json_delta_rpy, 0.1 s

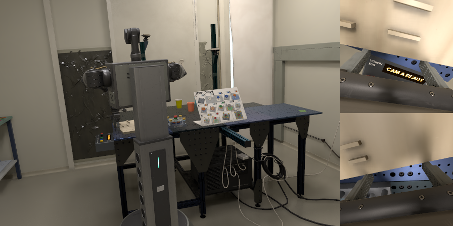R 509 -318 38, 0 -2 -100, 100 -4 0, 102. L 526 52 38, -1 2 -100, -100 4 1, 102. Base. Camera -1589 568 574, 89 -42 -20, -44 -90 -7

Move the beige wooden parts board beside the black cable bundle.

{"right": {"position": {"x": 0.8, "y": 0.5, "z": 8.4}}, "left": {"position": {"x": -0.1, "y": 0.0, "z": 8.3}}}
